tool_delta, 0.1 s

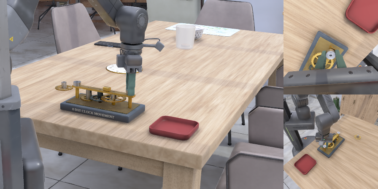R -20 453 1426, -1 100 0, 19 0 -98, 25. Base. Camera 1301, 1 31 95, 100 -4 0

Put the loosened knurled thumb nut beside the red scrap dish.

R502500498500501452494 B500500500
